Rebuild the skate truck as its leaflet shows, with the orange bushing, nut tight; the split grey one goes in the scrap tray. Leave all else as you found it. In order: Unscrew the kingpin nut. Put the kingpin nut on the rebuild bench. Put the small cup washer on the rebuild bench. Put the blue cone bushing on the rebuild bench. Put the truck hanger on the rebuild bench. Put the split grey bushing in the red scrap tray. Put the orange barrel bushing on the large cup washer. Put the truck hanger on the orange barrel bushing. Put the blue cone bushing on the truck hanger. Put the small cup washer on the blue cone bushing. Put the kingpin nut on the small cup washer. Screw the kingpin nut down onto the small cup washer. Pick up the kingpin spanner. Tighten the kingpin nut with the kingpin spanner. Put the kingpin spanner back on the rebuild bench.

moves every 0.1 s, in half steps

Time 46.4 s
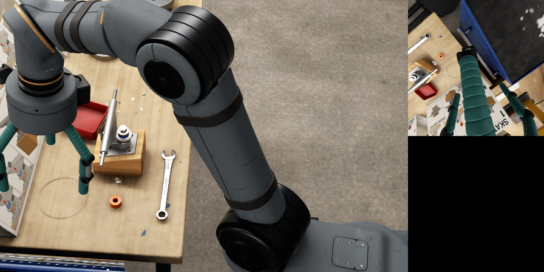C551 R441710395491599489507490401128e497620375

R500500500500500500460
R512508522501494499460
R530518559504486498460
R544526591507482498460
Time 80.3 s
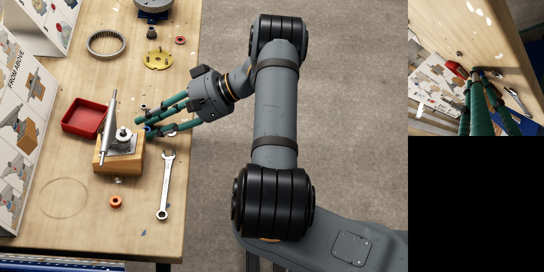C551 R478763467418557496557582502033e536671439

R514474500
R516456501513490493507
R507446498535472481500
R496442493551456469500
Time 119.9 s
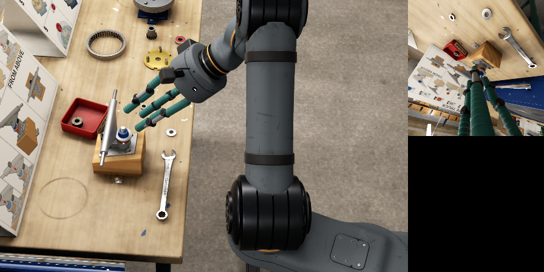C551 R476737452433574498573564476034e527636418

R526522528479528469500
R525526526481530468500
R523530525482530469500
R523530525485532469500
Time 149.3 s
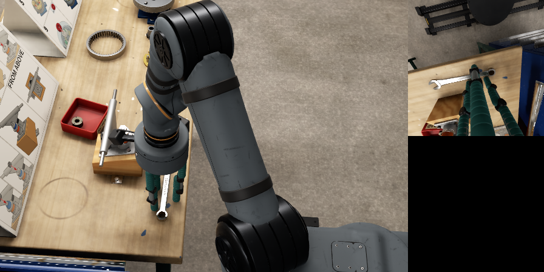C551 R488765422500600500545500411041e500637400

R499510499
R500506500
hold
R500506500500500500500
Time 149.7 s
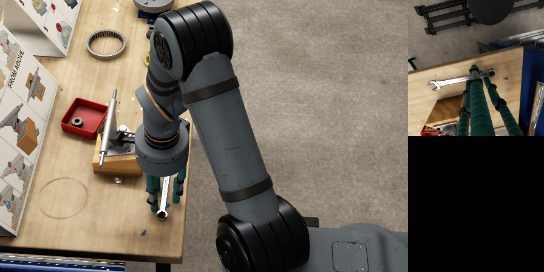C551 R488765422500600500545500411041e500638401

R500506500500500500460
hold
hold
hold
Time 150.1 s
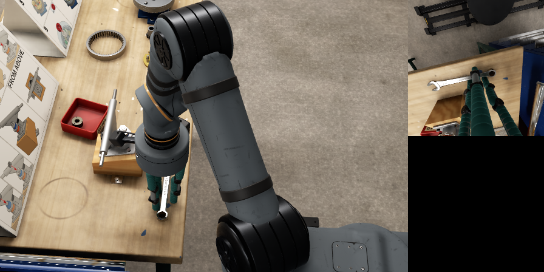C551 R488765422500600500545500411026e500638401

hold
hold
hold
hold
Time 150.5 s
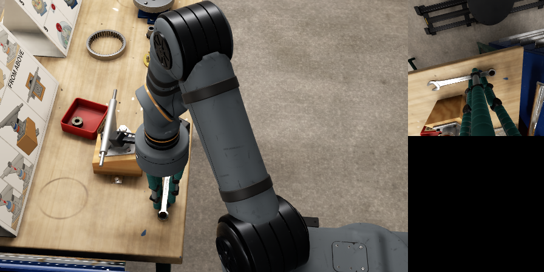C551 R488766422500600500545500411022e500638401

hold
hold
R500474500
R500442500
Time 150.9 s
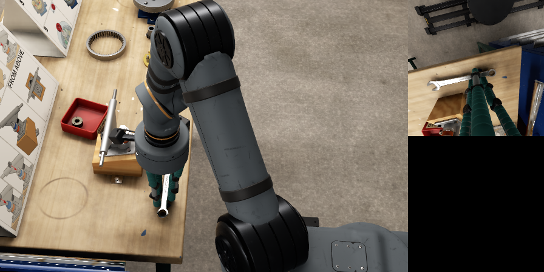C551 R488762422500600500545500411022e500636400

R500420500
R501414501500496500500
R500424517500470500500
R498436534499444499500
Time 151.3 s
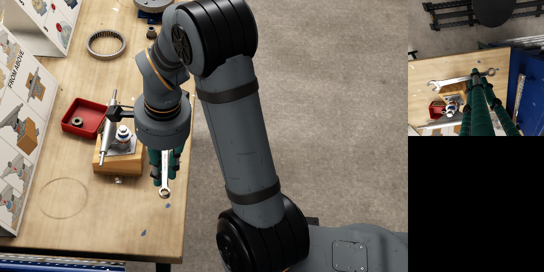C551 R488745424499600501558501419022e506626391

R497442550499426499500
R497442561499418499500
R496444568500414500500
R496448571500414500500
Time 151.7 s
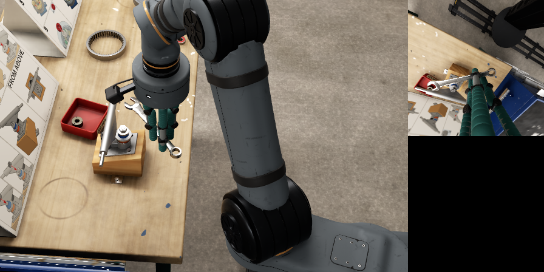C551 R487732437500600500595500468022e509623395

R496454574500416500500
R496458576500416500500
R497462579500414500500
R497468582499414501500
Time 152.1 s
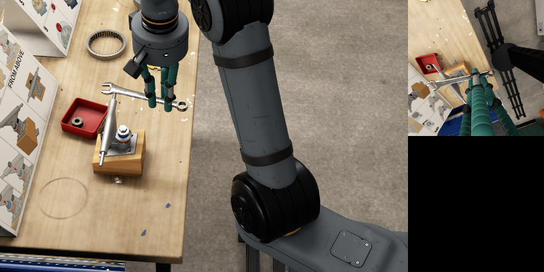C551 R486723454501600499595499531022e512625406

R497478585500414503500
R497492585501414501500
R497516579501414501500
R495538569501418501500
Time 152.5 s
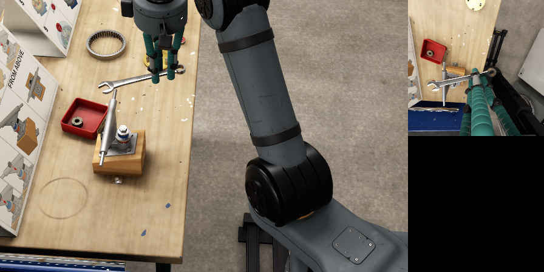C551 R486724471501600499557501582022e513633421

R496558551501420501500
R498566531501424501500
R499558516503438503500
R499542504503456503500
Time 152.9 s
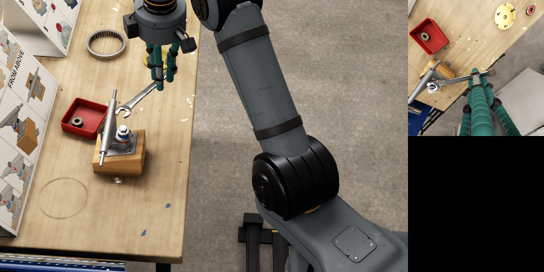C551 R485737478500600500510500599022e512641430

R500522500501478501500
hold
R500500500
hold
R499500499
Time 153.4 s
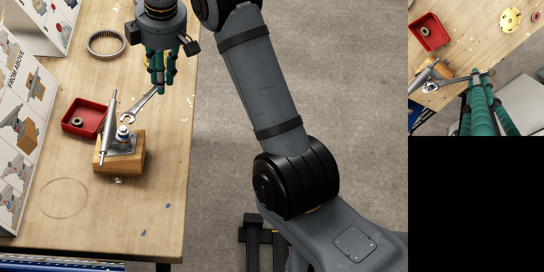C551 R485739478500600500505500600022e512641430

R493500490500498500500
R488502483500496500500
R495500482499500499500
R505500483497504500500
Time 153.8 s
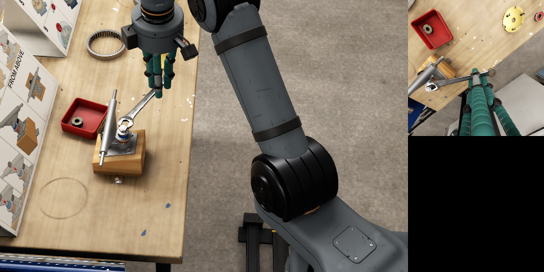C551 R484739475501600500504500600022e511640429

R504500482499506501500
R504500482500508500500
R504498482500510500500
R504500482497512500500
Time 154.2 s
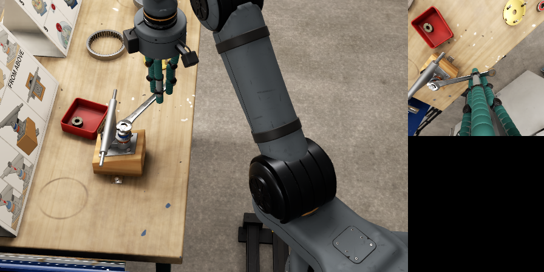C551 R485739471500600500510500599022e511638426

R505500483499512499500
R507500484500512500500
R504500490500508500500
hold
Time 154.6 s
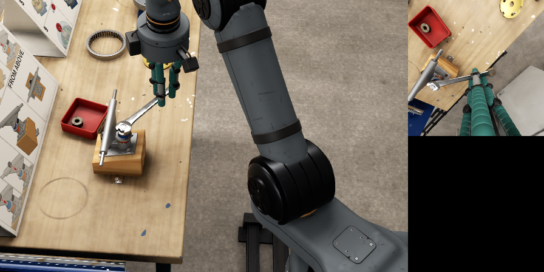C551 R487739469500600501517499598022e512635424

hold
R503500491497508500500
R511500486497516500500
R518500475499530499500
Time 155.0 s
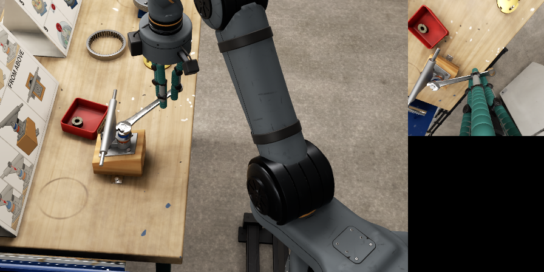C551 R488739467500600500525500597022e512635423

R526500464499542499500
R528500453499554501500
R527500443497560500500
R521498437497562500500
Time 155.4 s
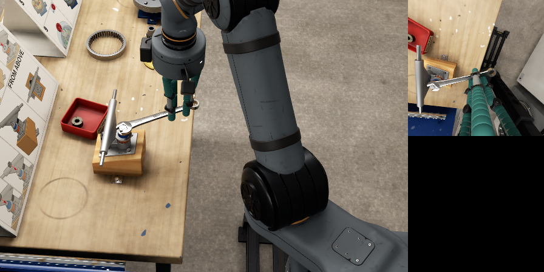C551 R495739457500600501562499579022e515629416

R514498436497564500500
R505500433496564502500
R497500434496564502500
R488500434496562502500
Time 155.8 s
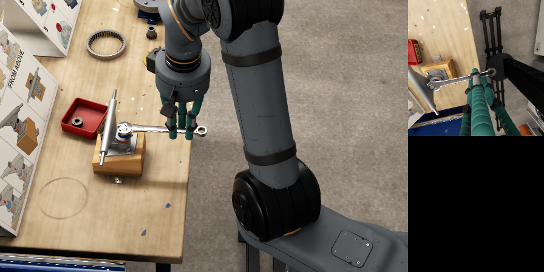C551 R497739443500600501591499542022e515624406

R481500435496564502500
R474500437496564502500
R467498441497564503500
R459498445497564503500
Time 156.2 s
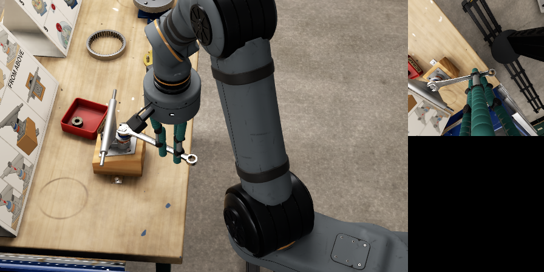C551 R492739430501600501600499495022e511622396

R453500450499562504500
R446500455499564504500
R442498462499562504500
R443498470499556504500
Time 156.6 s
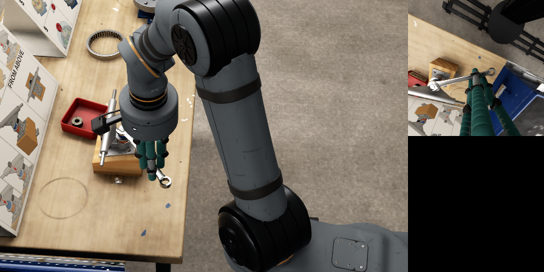C551 R482739421501600500587499451022e506622388

R448498479500550503500
R456500486500542503500
R462500491499532504500
R476498496499518504500
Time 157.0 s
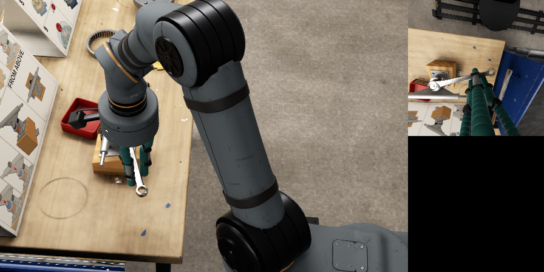C551 R475739418501600500571499430022e501624385

R487500499500508503500
hold
hold
R500498503500496503500
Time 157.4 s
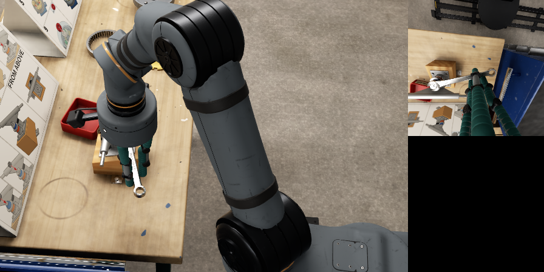C551 R474739418501600500571499430022e501624385

R509498503500488503500
R513500495
R515500487501494501500
R528498485501486499500
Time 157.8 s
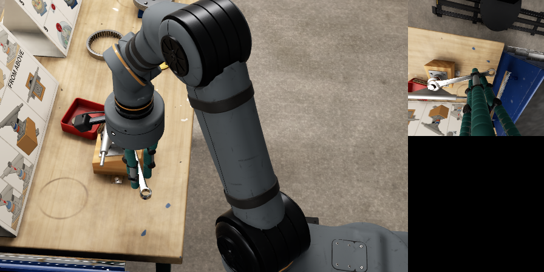C551 R477739416499600500576501435022e503623384

R542498493501474499500
R554500513499458499500
R562500534499444499500
R561500552499434499500
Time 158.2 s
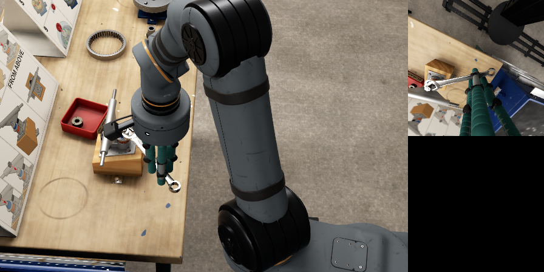C551 R489739420499600500594501465022e509620386

R560500562499430499500
R549500571501428499500
R540500577501428499500
R533500578501430499500
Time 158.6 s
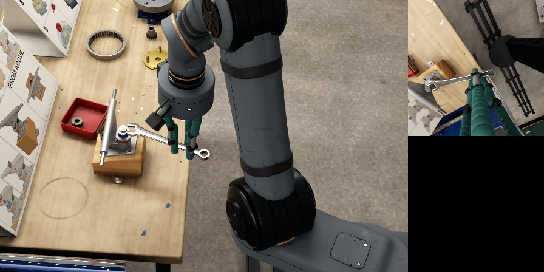C551 R499739436500600499598500518022e515621398

R526500574501436501500
R515500545501462501500
R506498514501488501500
hold
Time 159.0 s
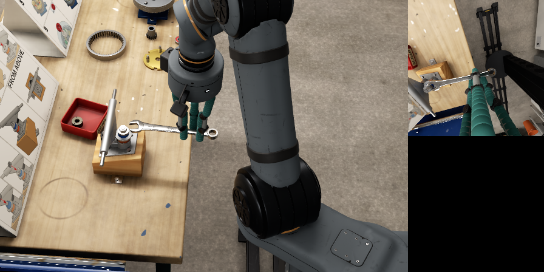C551 R502739444500600500591500541022e518623406

hold
R500500500500500500500
hold
R494500500500498500500
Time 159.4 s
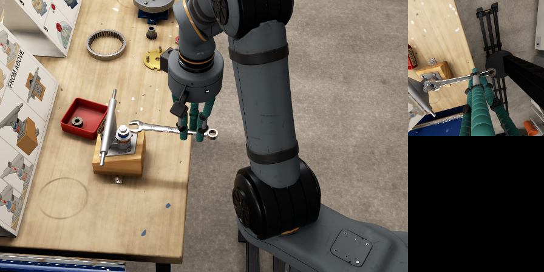C551 R502739444500600500591500541022e518623406

R486500503
R483500500
R487500493
R488500489500504500500
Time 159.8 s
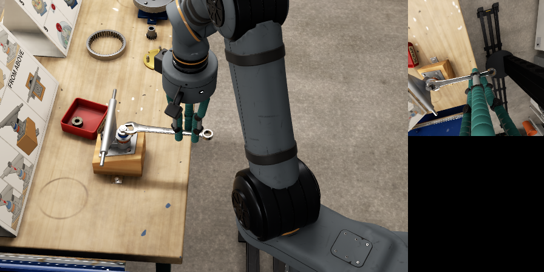C551 R499739443500600500591500541022e516623405

R486500489500508500500
R486500489499510501500
R483500489499510501500
R483500489500510500500
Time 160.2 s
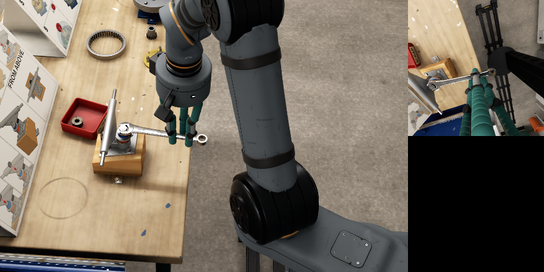C551 R496739441500600499594500534022e515623404

R487498488500512500500
R493498490499510501500
R493498496
R494500497500502503500
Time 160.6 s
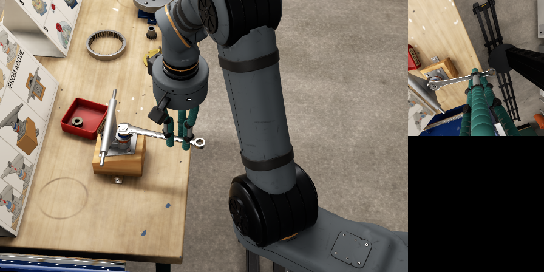C551 R496739439500600499596500529022e514623402

hold
R494498500
R491498489499510501500
R485498472499530501500
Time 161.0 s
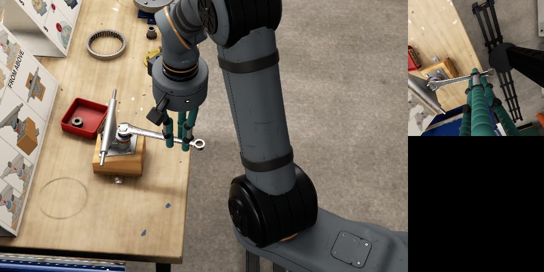C551 R495739438500600500597500524022e514623402

R477498454500546503500
R470498447500556503500
R470498456499548501500
hold
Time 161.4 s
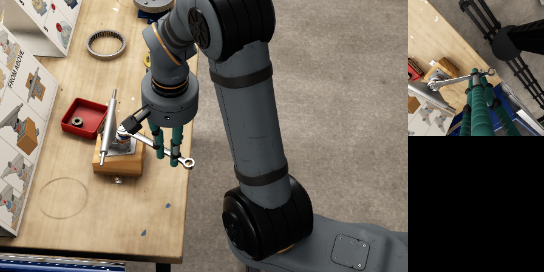C551 R491739429501600501600500492022e511622394

R491498492497508503500
hold
hold
hold
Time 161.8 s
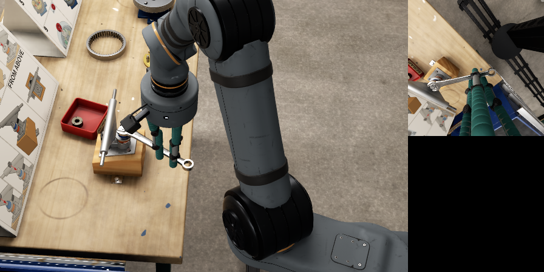C551 R491739429500600500600500492022e511622394

R491498495499506501500
R490498490499508501500
R488498489499512501500
R487500488500514503500
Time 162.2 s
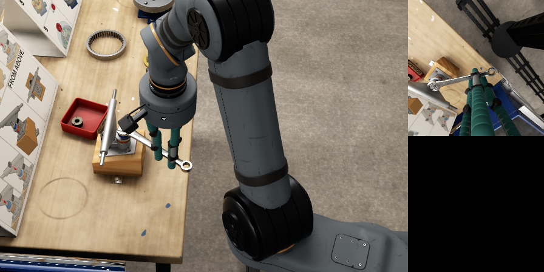C551 R490739428500600500599500487022e510622394

R487500488500514503500
R486498489499514501500
R486498489499514501500
R486500489499512501500
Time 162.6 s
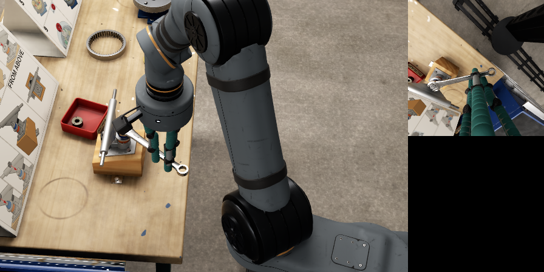C551 R489739427500600500598500480022e509622392

R486500489500512503500
R486500489500514503500
R486498489499514501500
R486498489499514501500
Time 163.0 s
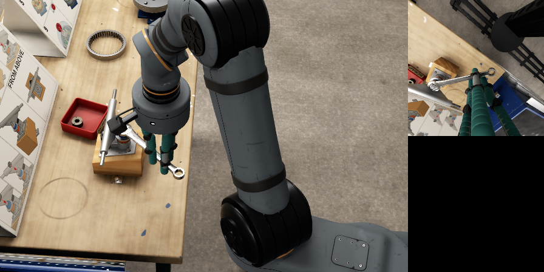C551 R488739425500600500596500474022e509622391

R484500491499514501500
R484500491500514503500
R484500491500514503500
R484498491499514501500
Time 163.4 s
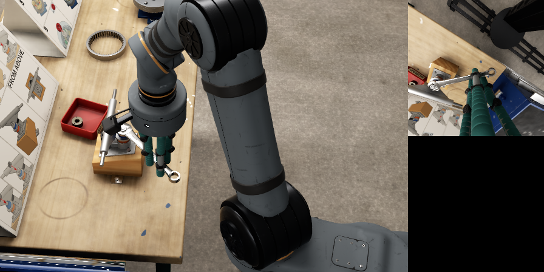C551 R486739424500600500594500467022e508622390

R484498491499512501500
R484500491500512503500
R483500492500514503500
R481500491500514503500
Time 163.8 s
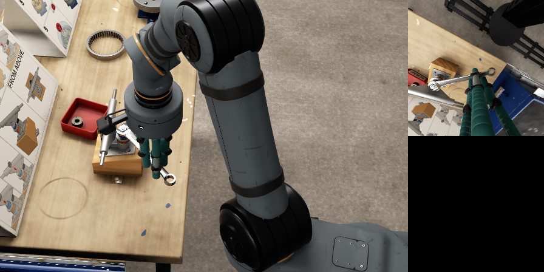C551 R485739423500600500592500460022e507622389

R483500492499514501500
R483498492499514501500
R483500492500514503500
R480500489500516503500
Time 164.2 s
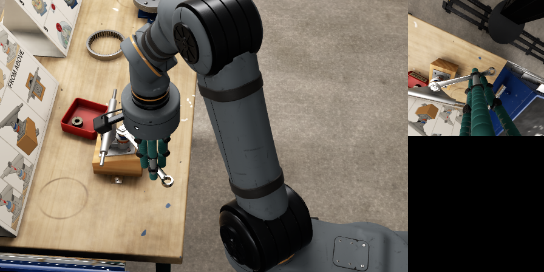C551 R484739422501600500589500455023e506622388

R497500500500498500500
hold
hold
hold
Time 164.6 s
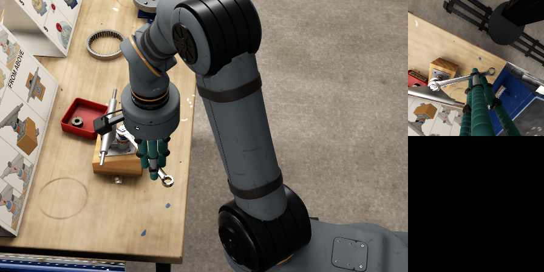C551 R484739422501600500591499458022e506622388

hold
hold
R491500495499508501500
R487500493499512501500
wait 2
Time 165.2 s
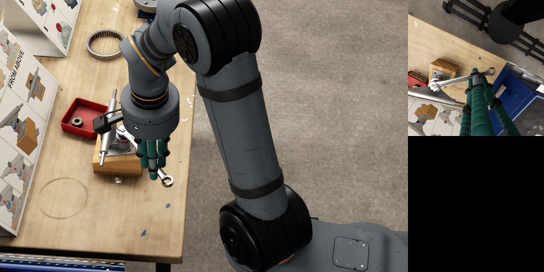C551 R484739422501600500590499456022e506622388

R499500501499496501500
R509500505499486501500
R516500501
R521500492500496500500
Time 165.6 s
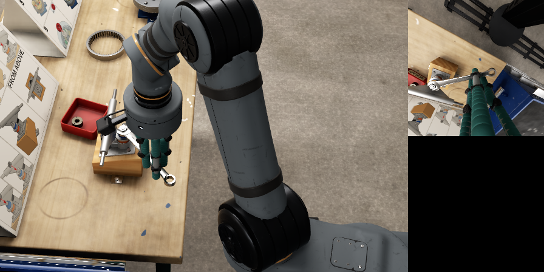C551 R485739422501600499593499462022e507622389

R526498484
R528498482501504499500
R514494494501520499500
R496494507500536500500
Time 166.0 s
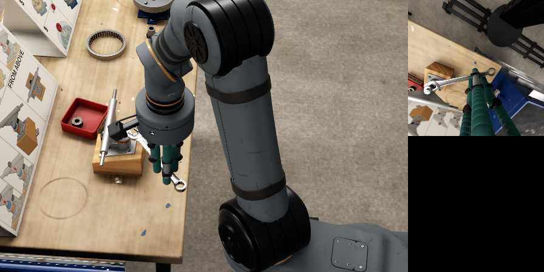C551 R490738420501600500590500457022e510620386

R488518513500552500500
R490546510500564500500
R495560506500572500500
R497568503501572501500
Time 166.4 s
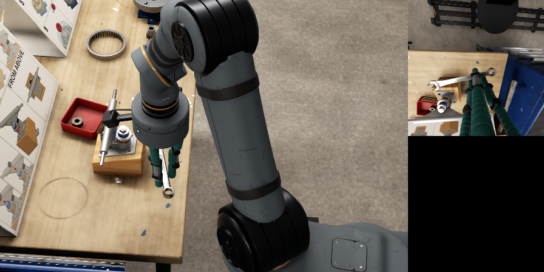C551 R488746422501600499561498421022e505625392

R499586501501546501500
R500598500501516501500
R500574500
R500536500
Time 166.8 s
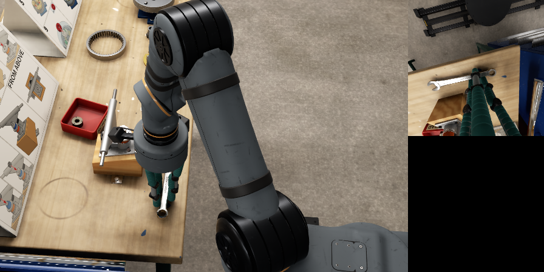C551 R488765422501600498544498410022e500637402

hold
hold
hold
R499502501500500500514
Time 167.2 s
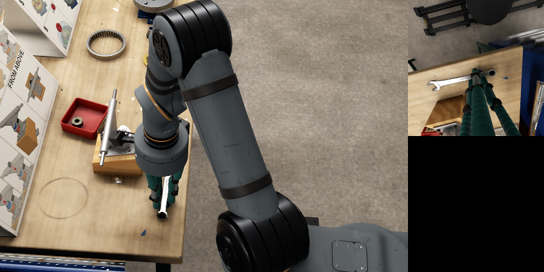C551 R488766422500600499544499410022e499637402

R500502500
hold
hold
hold
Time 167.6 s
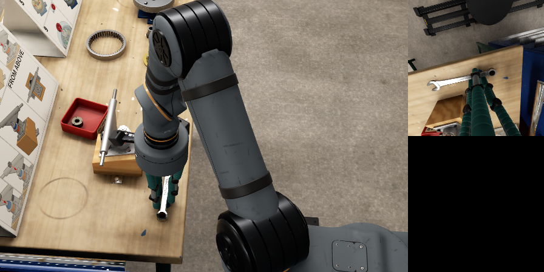C551 R488766422500600499544499410022e499638402

hold
hold
hold
R500500500
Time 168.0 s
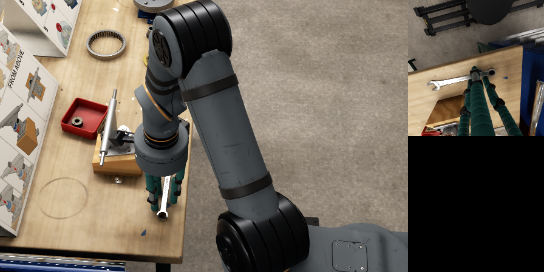C551 R488765422500600499544499410035e499637402

R500480500
R499450501501498501534
R497412503510494510500
R494384503518490519500
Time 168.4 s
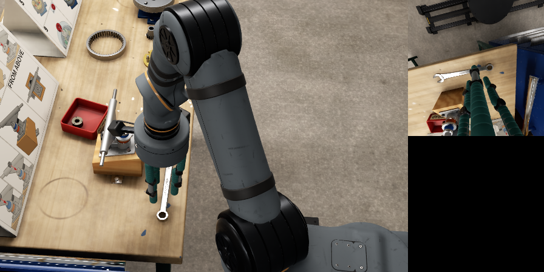C551 R487755422497600503545504411041e504630395

R489368503522486523500
R479368508523486525500
R465374514523488522500
R452388518522488521500
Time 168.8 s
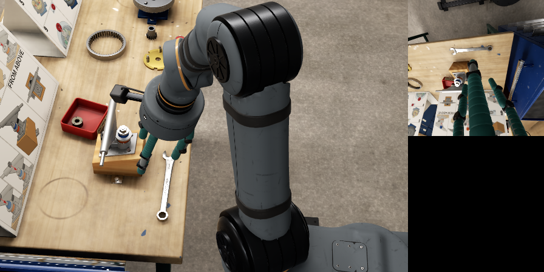C551 R483727424479596519551528418070e517615372

R450434518517490516500
R458478518512492511500
R475498512506496505500
R490500505
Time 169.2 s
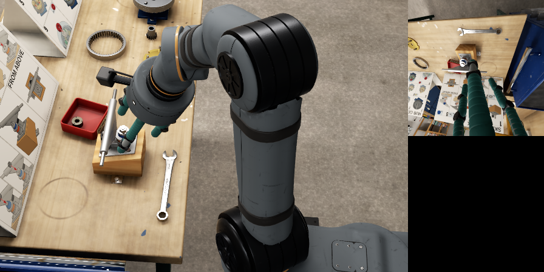C551 R475718428470591527552540425070e519614367

hold
hold
hold
hold
